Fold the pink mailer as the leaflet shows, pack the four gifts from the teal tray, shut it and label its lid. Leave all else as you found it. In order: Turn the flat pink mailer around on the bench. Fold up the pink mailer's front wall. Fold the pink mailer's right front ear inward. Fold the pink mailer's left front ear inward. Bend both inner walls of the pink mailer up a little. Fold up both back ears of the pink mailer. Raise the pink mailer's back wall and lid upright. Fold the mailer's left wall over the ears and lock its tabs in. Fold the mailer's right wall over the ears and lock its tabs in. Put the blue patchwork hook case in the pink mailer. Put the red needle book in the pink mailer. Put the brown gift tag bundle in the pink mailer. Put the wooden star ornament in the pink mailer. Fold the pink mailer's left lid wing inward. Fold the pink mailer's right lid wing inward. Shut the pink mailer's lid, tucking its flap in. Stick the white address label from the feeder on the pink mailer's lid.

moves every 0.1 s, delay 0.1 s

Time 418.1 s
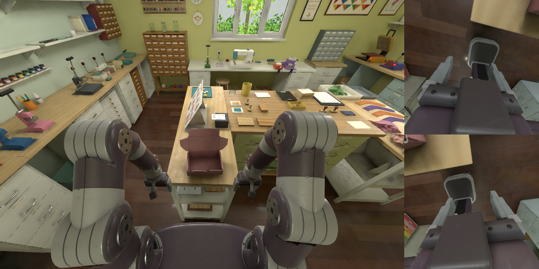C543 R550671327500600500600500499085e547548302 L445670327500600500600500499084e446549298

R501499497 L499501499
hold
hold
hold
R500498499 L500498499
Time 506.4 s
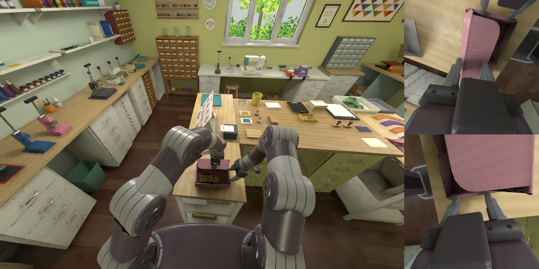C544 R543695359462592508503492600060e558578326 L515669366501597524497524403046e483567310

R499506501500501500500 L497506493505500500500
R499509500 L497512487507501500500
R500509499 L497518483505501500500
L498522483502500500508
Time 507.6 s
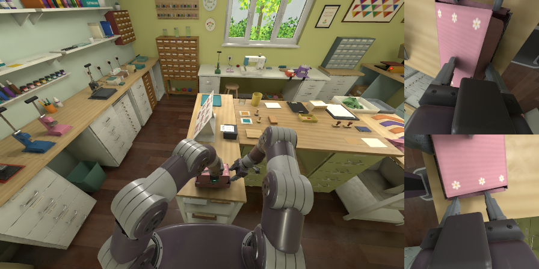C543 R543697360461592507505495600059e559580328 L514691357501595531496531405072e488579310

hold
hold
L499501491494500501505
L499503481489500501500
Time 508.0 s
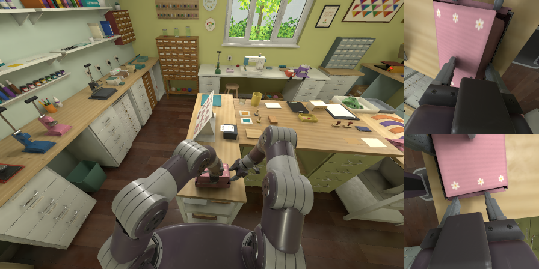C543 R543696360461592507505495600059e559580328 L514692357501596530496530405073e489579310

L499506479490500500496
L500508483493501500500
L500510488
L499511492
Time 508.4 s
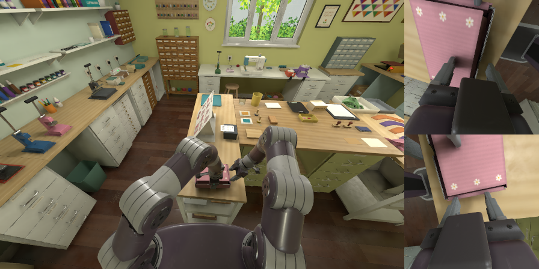C543 R543697360461592506505495600059e559580328 L514695349501598518495518402074e490578312

L499510496
L499508499500500500482
L499504504504499500500
L499505505506500500484
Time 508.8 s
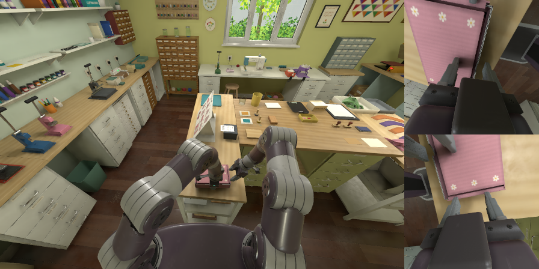C543 R543697360461592507505495600059e559580328 L514698349501598520496520402057e491580312

L499504507505500500500
L499504504504500500500
hold
L499502503500500500514
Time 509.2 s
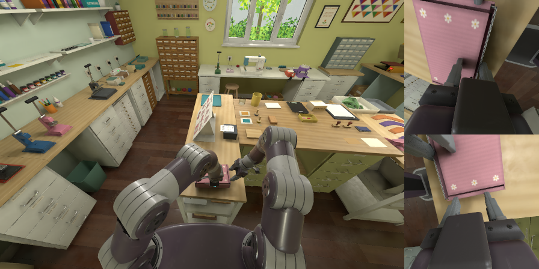C543 R543696361461592507505494600059e559580328 L514698351502596528496528404042e490582310

L499499500498500500500
L499496498
L499495497499500500500
hold
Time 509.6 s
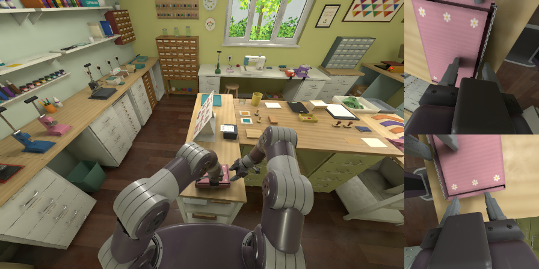C543 R543697360461592506505495600060e559580327 L514697350502596526496526404056e490581309

R499508500
hold
L500499500
hold
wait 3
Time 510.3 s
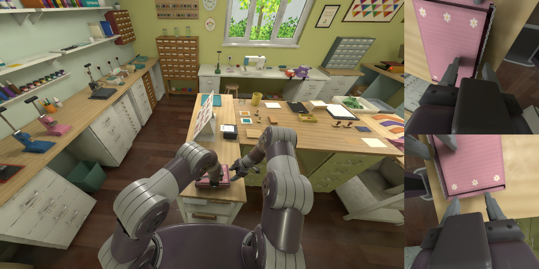C543 R543697360461592506505495600060e559580328 L514696350501597526496526404056e490580309

hold
L499500501
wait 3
R501485500504500496500 L494474501
R505462501507501494470 L486449501499500500500
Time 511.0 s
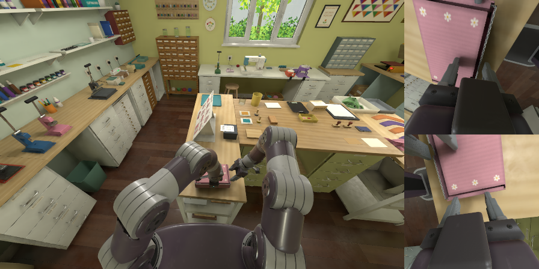C543 R543697360461592506505495600060e559580328 L514697350502597526496526404056e490581310

R513447502512502490500 L469447499497500500500
R521447501516502487500 L453457499495500499474
R526449503518503485500 L446463501494500498500
R527454504517503486500 L446466502493501498500
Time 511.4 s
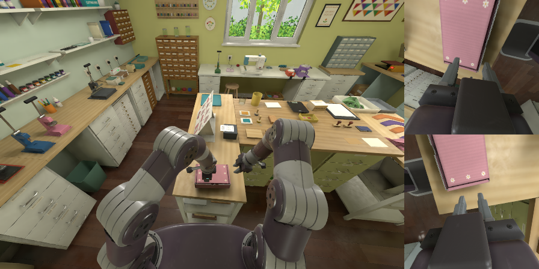C544 R548677361474594522505478597030e555562314 L501676351503597523496523403048e478561306

R517473502510502491500 L447467502493501498500
R506490500 L446465502492500498500
L447466503492500499500
L450468502493500499500
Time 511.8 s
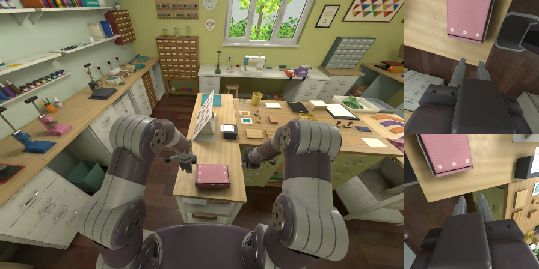C543 R556665362488592538504462593030e554554302 L478661353506599513496513401030e461550303

L468480500
hold
hold
L500499499
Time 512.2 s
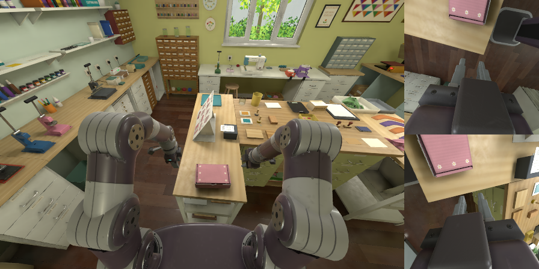C543 R556665362488592538504462593030e554554302 L464652354508599507496507400030e454546300

hold
hold
hold
L498499498
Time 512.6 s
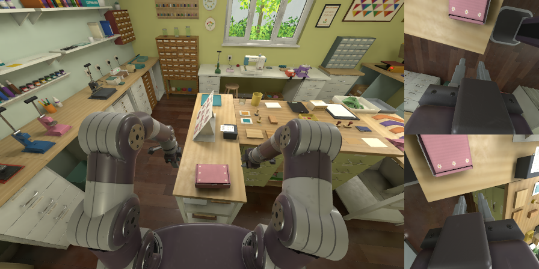C544 R556665362488592538504463593030e553554302 L464652354507600507496507400030e453546300

hold
hold
hold
R501500501500500499500
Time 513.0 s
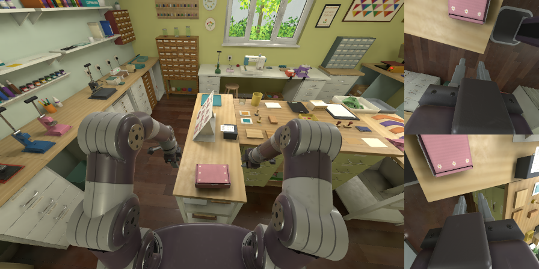C543 R556665362488592538504463593030e554554302 L463652354507600507496507400030e453546300

R505503509501501496500
R510507524503503491500
R514509544508506485500
R513508564515507481500e486529529 Le500499501
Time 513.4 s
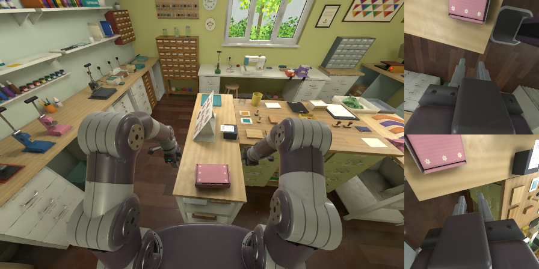C543 R560667370498591541503459591030e553556306 L463652354507600507496507400030e453546300

R503500581523507481500e481536532 Le500498501
R485489591533505485500e475540533 Le500498501
R463479591540501490500e470544531 Le500498501
R442472579543496498500e468546525 Le500499502
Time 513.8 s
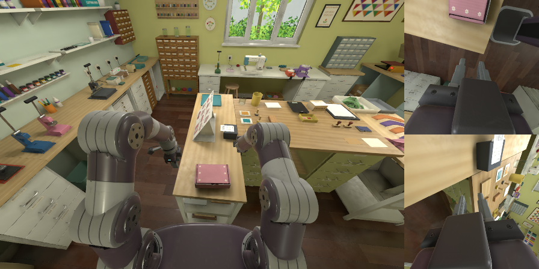C544 R558667406523567571497428569030e545571321 L463652353507600507496507400030e453546300

R430469560541491504500e469544519 Le500499502
R430471539535489507500
R441477521527489508500
R462486509517491506500
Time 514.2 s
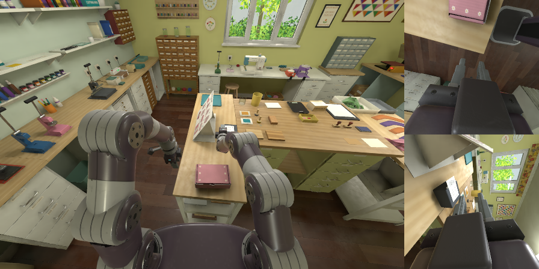C544 R530656431511521597497402522030e533589329 L464652353507600507496507400030e453546300

R483492502508495503500
hold
hold
hold
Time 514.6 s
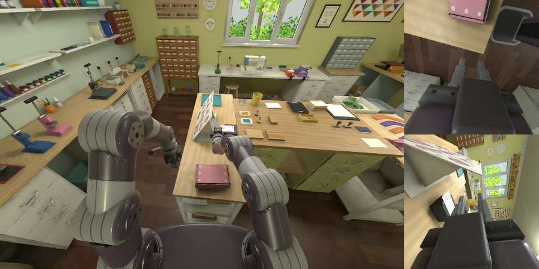C544 R523654432504511599500401511030e529594330 L464652353507600507496507400030e453546300

R500499499501500500500
hold
B503500498
B512500492
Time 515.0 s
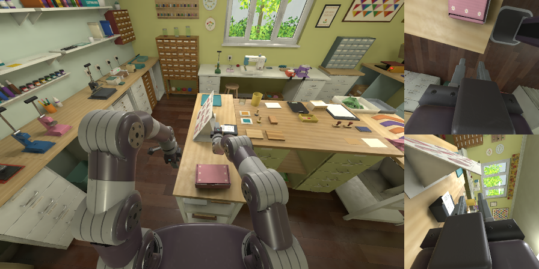C544 R523653432504510599500401510030e529594330 L464652353507600507496507400030e453546300

B525501483
B534501478
B532500479
B522500485
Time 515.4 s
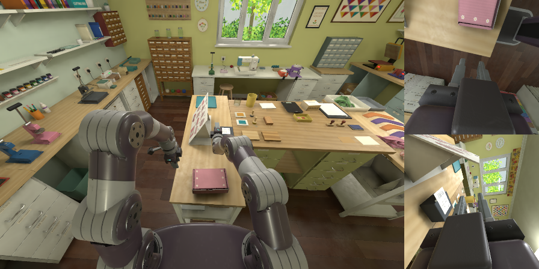C543 R523653433504510599500401510030e529594329 L464652354507600507496507400030e453546299

hold
hold
hold
hold
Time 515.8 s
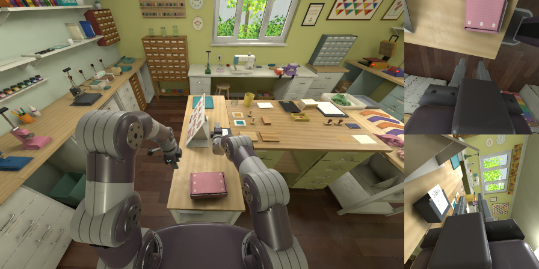C544 R523653431504510599500401510030e529593330 L463652352507600507496507400030e453545299

hold
hold
hold
hold
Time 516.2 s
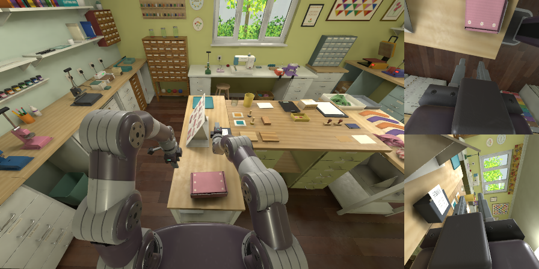C544 R523654432504511599500401511030e529594329 L464653353507600506496507400030e453546299

hold
hold
R500501500 L500501500
R501506501e500507501 L500506501e500507502
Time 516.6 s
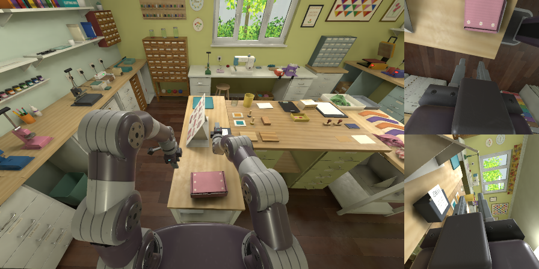C543 R523653432504510599500401510030e529594331 L464652354507600507496507400030e453546301

R501513500e500514500 L500512500e500514501
R500518498e500520500 L500518498e500519501
R500522498e500524501 L500523498e500522503
R500523498e500525502 L500524498e500523503
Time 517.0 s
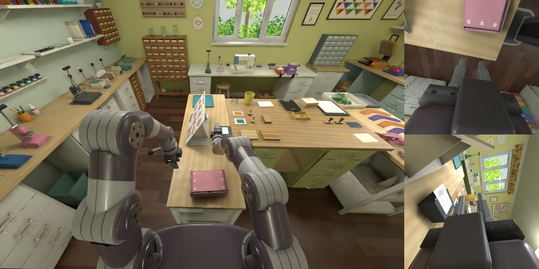C544 R523654432504510599500401510030e529594330 L463653353507600507496507400030e453545301

R500521499e500523501 L501521499e500522502
R500518499e500521500 L501519500e500520501
R500519499e500521501 L500519499e500521501
R500519499e500521501 L500519499e500521500
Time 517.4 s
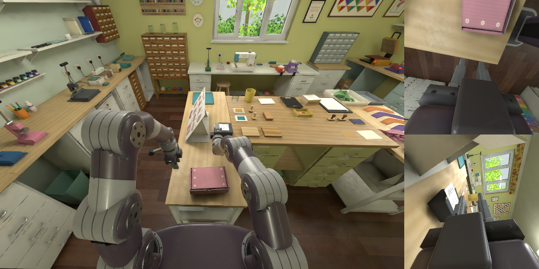C544 R523655432504510599500401510030e529594330 L464654353507600507496507400030e453545301

R500519499e500522500 L500520499e500521501
R501519499e500521500 L500519499e500521501
R501515499e500518500 L500516499e500519499
R500508499e500512499 L500508499e500514497
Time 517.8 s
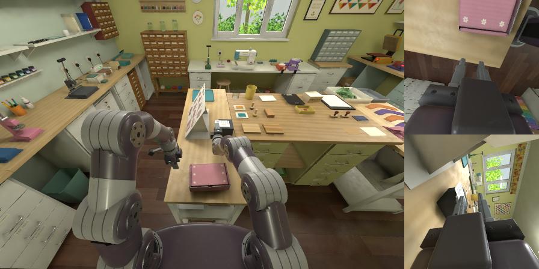C544 R523655432504511599500401511030e529594331 L464654353507600507496507400030e453545301

hold
hold
hold
hold
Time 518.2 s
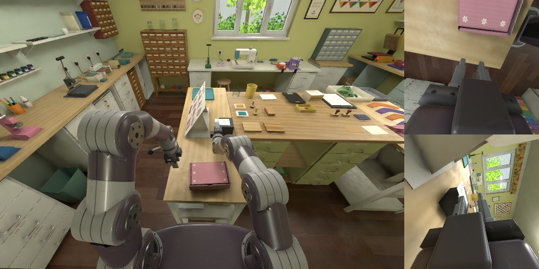C544 R523653432504510599500401510030e529594330 L463652354507600507496507400030e453546300

hold
R501517513
R501533527
R502530533
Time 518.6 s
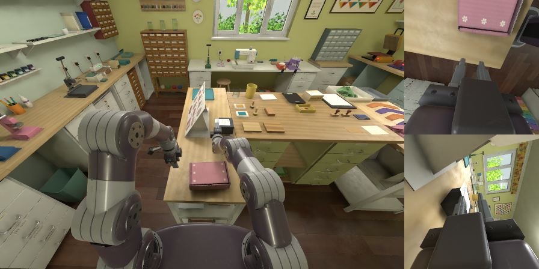C543 R523659437504511599500401511030e529598332 L463652354507600507496507400030e453546301

R502518532
R501508525
R500501518
R500498512
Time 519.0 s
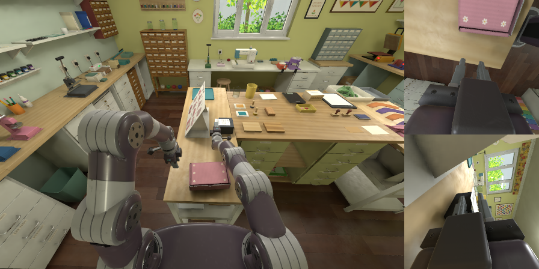C544 R524667450504511599500401511030e530618336 L463652353507600507496507400030e453546300

R500498507
hold
R501499500
hold
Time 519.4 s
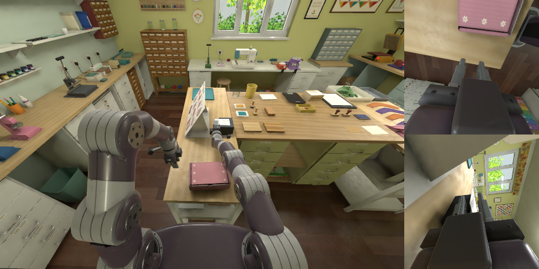C544 R524666453504511599500401511030e531623337 L463652353507600507496507400030e453546300

hold
R500498498500500501470
hold
hold
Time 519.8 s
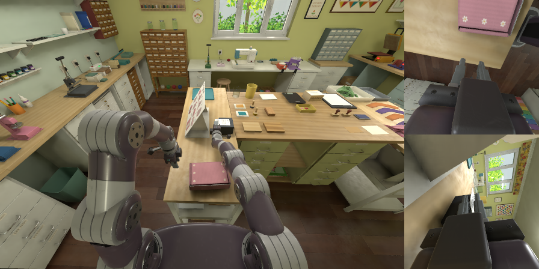C544 R524666453504511599501401511002e531623337 L463652353507600507496507400030e453546300

hold
hold
R500495499
R500492499500500502500
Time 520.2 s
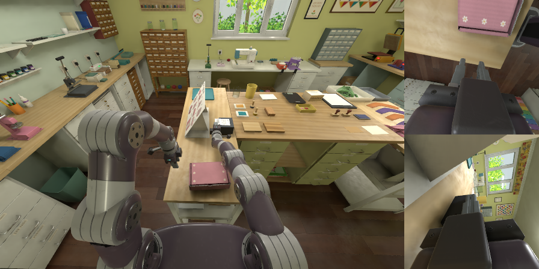C544 R524666453504511599501401511000e531623337 L463652353507600507496507400030e453546300

R500485497500500507500
R500477494501501512500
R500469490501501513500
R500465486500501513500
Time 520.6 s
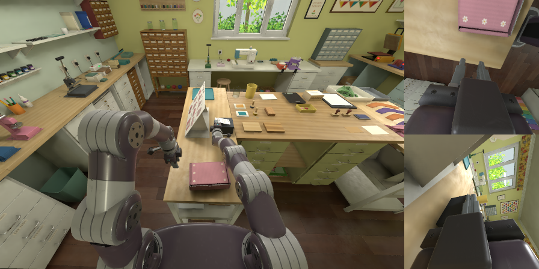C544 R524659452504510599513401510000e531615337 L463652353507600507496507400030e453546300

R500466480500501513500
R500471476500501512500
R500482484500501507500
hold
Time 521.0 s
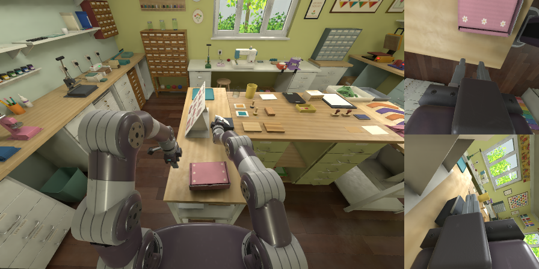C544 R524645444503511599531405509000e531597333 L463652353507600507496507400030e453546300

hold
hold
hold
R501498497
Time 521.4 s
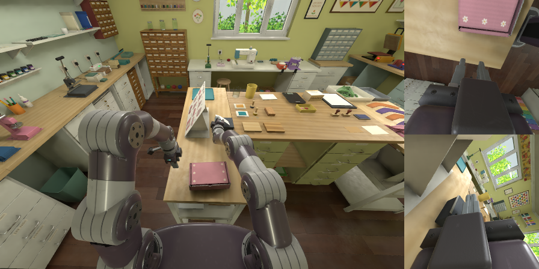C544 R524645443504511599531405509000e531595332 L463652353507600507496507400030e453546300

hold
R501498499
hold
hold
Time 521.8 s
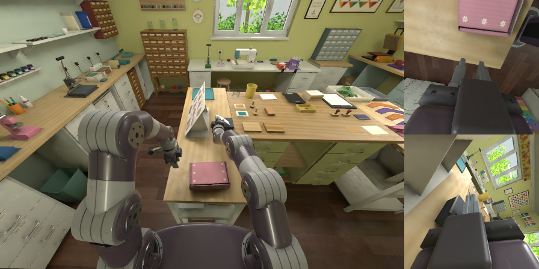C544 R524645443504511599531405509000e531595332 L463652353507600507496507400030e453546300

hold
R500495472501497500500
R499491446501493499500
R498488441502483498500
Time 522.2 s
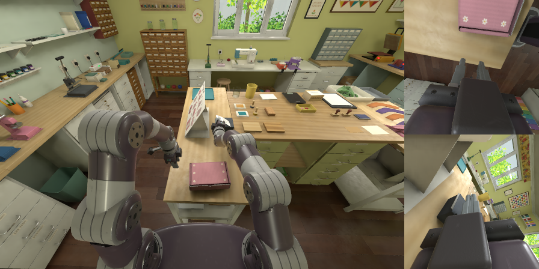C544 R524644435500510599531405510000e531591329 L463652353507600507496507400030e453546300

R496491447503474498500
R495496449502469499500 L501500500
R496499448502467499500
R496499447503467498500
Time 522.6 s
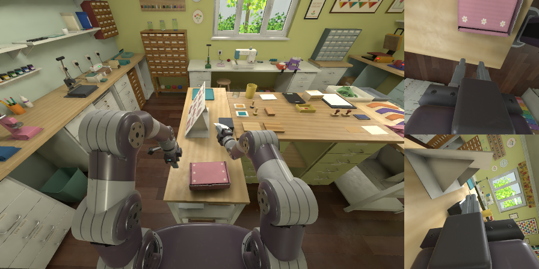C543 R522641411463508593523404517000e541578321 L463652354507600507496507400030e453546301

R497499444503467498500
R498499443502467498500
R498500442502467498500
R498502441503467499500
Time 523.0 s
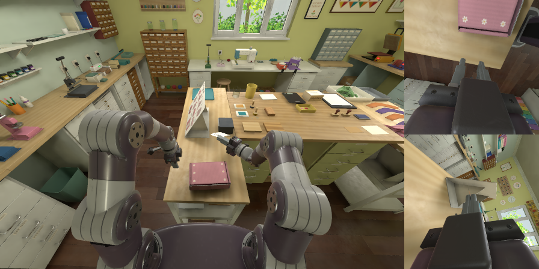C544 R520641387425507565510403522000e555576317 L463652354507600507496507400030e453546301

R498505441503467499500
R497508442502466498500
R497510443502467498500
R497513445502471498500
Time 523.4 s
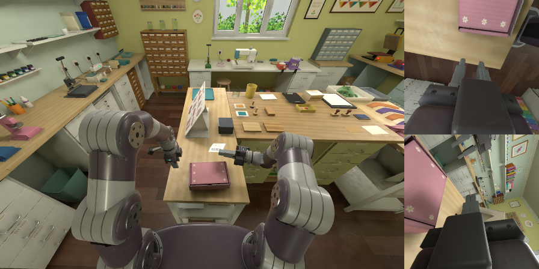C544 R519643362403508523497402521000e564578316 L463652354507600507496507400030e453546301

R497514449502476499500
R497511461501486500500
R498508473
R499504485
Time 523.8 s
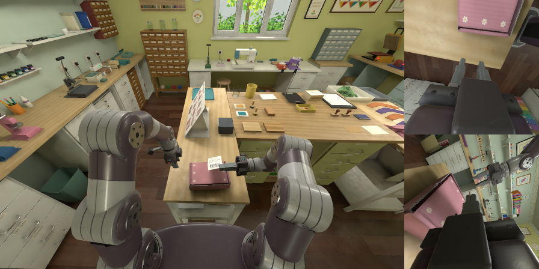C544 R518649343400508497491402517000e565581317 L463652354507600507496507400030e453546301

hold
R499499498500499499500
hold
hold
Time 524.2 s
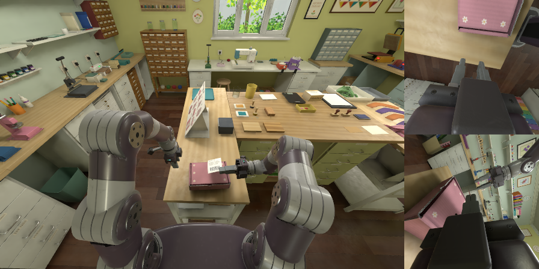C544 R518649340400509496491402517000e565581316 L463652354507600507496507400030e453546301

R498509498500499500500
R496518497500498500500 L504500499
R497520497 L523502502500499501500
R499519497 L544504505500497502500
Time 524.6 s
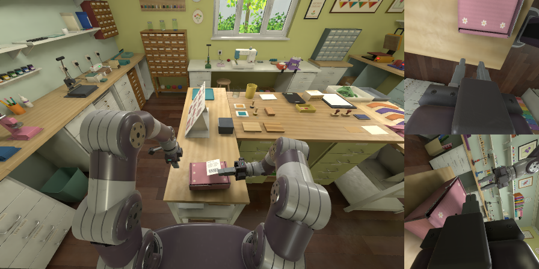C543 R517655340401509494490402517000e566585318 L466653354507600507496507400030e454546301

R500518496 L554505506500497502500
R501515496 L555506506500497502500
R500513496 L553510505500497502500
R499510497 L549514505501497501500
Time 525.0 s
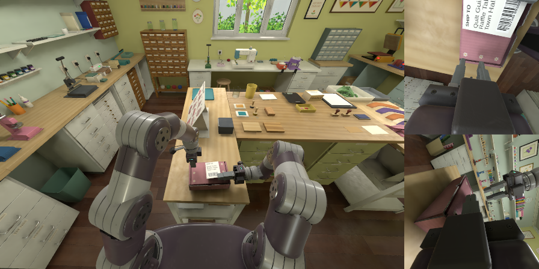C544 R517662338401508494491402517000e566592320 L489656357502600507501506400030e465550305

R499505497 L541518503501498501500
L530520501500498501500
R499499499 L521517500
L514514500
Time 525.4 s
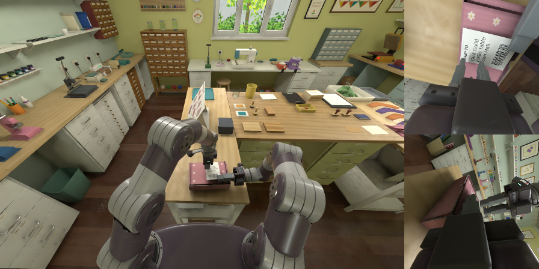C544 R517665338401509494490402517000e567594321 L505664358499600506504506400030e477559310

L506512500501499499500
L501512499
L499509499
hold
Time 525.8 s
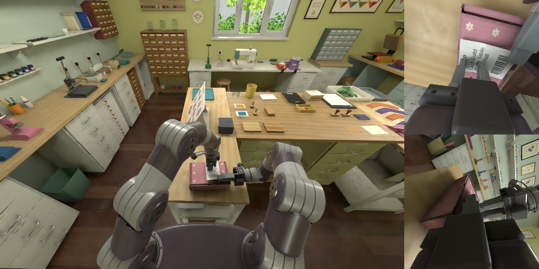C543 R517665338401509494490402517000e567594321 L508668358500600507505507400030e481562312

hold
R499496499501499501514
R501495499501499501509
R512497498
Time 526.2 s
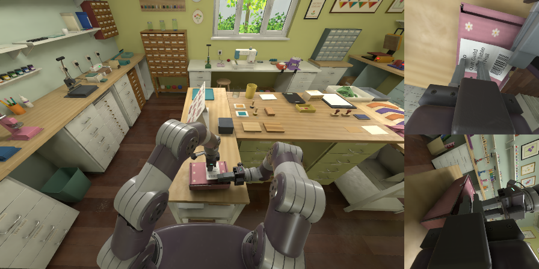C543 R517664339401510494489402517013e567594321 L508668358500600506505506400031e481563313

R526498495 L499504500
R535495494 L498496500
R537492497500500501532 L498488496
R538485501 L499485484
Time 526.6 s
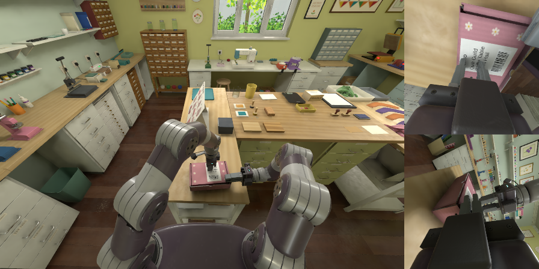C544 R528663337401509494490402517008e573593318 L508667358500600507505507400030e480562312

R539478503 L500488471
R540475504 L500497467
R538476504 L501505470
R523486503 L500512482
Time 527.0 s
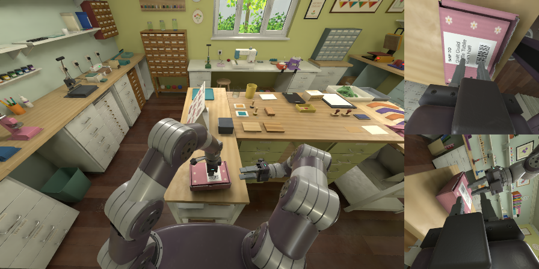C543 R546654339401509495491402517040e582590314 L508664347500600508505508400030e480556305

R508495501 L499514494
L498510499
L499501499
L499494499
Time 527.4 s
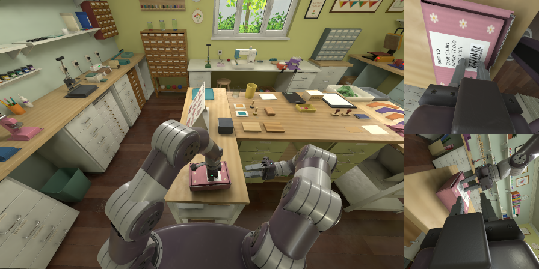C544 R550652339401508494491402517040e584589313 L508669343500600507505507400030e481557304

R499499499 L502489499
L516491500
L528498501
L521506501
